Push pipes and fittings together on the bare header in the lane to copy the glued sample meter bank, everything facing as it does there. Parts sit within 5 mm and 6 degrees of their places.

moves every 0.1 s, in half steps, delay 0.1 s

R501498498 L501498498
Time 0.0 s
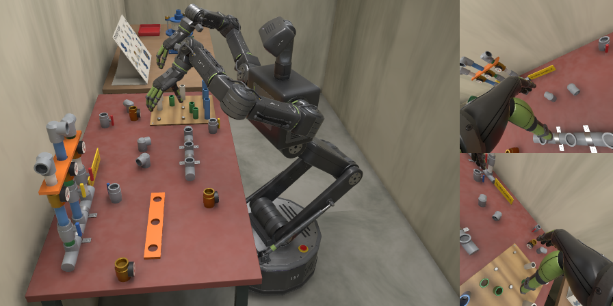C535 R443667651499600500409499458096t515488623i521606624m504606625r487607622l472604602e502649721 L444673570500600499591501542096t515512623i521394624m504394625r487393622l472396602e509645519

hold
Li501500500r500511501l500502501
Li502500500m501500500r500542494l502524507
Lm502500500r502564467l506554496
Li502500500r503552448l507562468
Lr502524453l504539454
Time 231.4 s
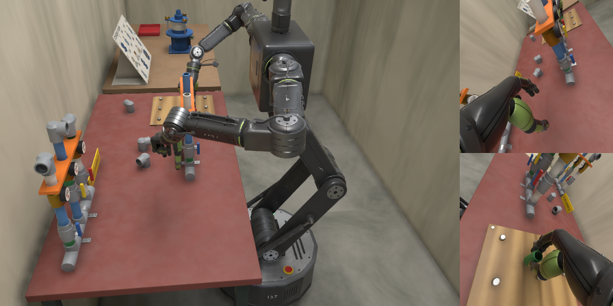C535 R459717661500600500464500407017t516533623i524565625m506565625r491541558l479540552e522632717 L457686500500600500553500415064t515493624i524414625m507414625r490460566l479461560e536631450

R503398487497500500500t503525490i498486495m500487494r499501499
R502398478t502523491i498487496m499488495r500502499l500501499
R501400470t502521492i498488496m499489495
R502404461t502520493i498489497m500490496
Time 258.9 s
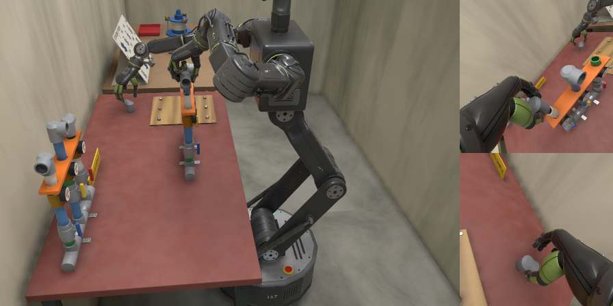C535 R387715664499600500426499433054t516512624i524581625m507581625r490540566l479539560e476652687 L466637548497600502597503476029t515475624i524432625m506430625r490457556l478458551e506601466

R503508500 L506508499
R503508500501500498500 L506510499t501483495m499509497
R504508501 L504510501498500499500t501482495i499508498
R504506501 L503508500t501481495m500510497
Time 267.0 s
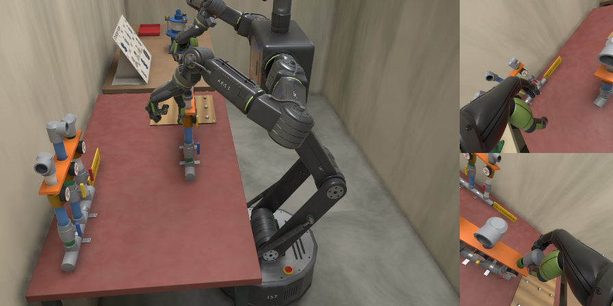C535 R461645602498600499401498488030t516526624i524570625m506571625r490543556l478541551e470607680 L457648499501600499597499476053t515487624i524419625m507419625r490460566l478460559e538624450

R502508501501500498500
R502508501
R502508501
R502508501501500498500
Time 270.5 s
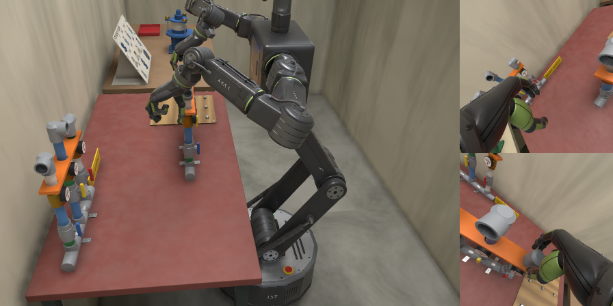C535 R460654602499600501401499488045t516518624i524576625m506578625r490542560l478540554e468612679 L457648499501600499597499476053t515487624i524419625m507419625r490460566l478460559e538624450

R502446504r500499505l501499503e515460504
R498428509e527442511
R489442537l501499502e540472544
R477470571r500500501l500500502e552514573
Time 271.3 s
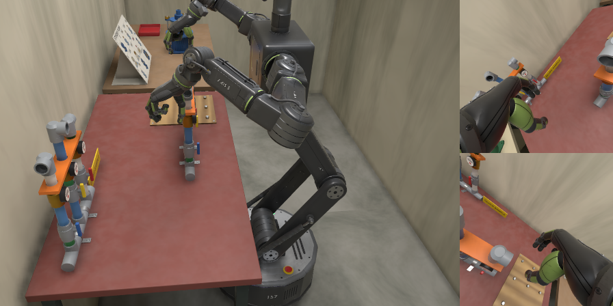C535 R453641623500600501401500488053t515513624i524581625m506581625r490540566l478539559e484611697 L457648500501600499597499476053t515487624i524419625m507419625r490460566l478460559e538624450

R468514589
R471516586500500500500
R475516574
R482518559
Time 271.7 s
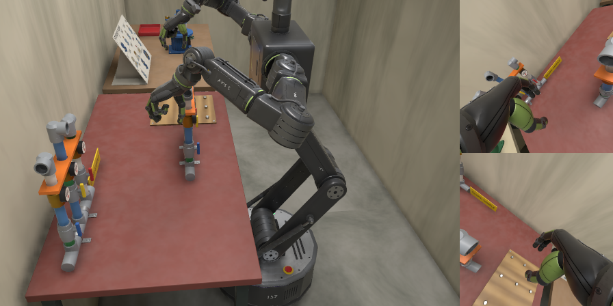C535 R446645642500600500401500488053t515513624i524581625m506581625r490540566l478539559e500620709 L457648500501600499597499476053t515487624i524419625m507419625r490460566l478460559e538624450

R489516537
R495514519
R499506507500500500500
hold
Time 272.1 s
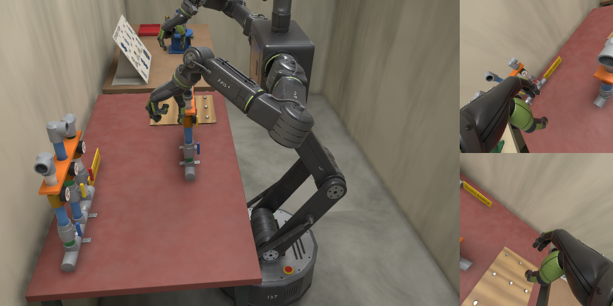C535 R443648649500600501401500488053t515513624i524581625m506581625r490540566l478539559e507624713 L457648500501600499597499476053t515487624i524419625m507419625r490460566l478460559e538624450

hold
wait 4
R501498498
hold
R501498498
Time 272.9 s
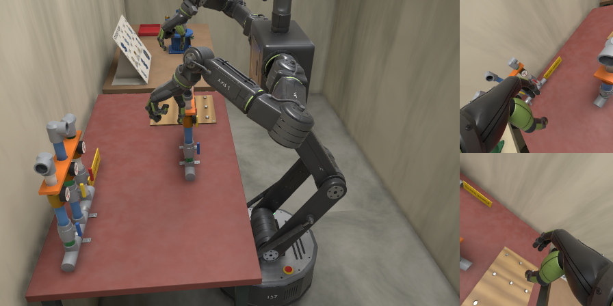C535 R443648649500600500401500488053t515513624i524581625m506581625r490540566l478539559e507624713 L457648500501600499597499476053t515487624i524419625m507419625r490460566l478460559e538624450

hold
hold
hold
hold
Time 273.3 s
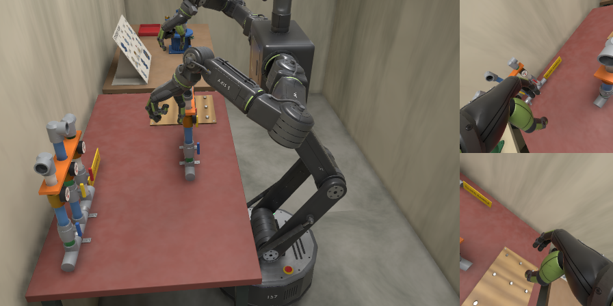C535 R443648649500600500401500488053t515513624i524581625m506581625r490540566l478539559e507624713 L457648500501600499597499476053t515487624i524419625m507419625r490460566l478460559e538624450

hold
hold
hold
hold
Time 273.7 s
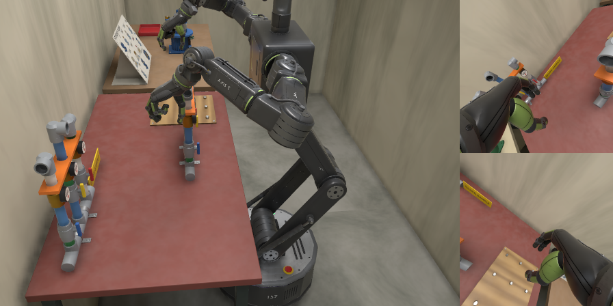C535 R443648649500600500401500488053t515513624i524581625m506581625r490540566l478539559e507624713 L457648500501600499597499476053t515487624i524419625m507419625r490460566l478460559e538624450

done
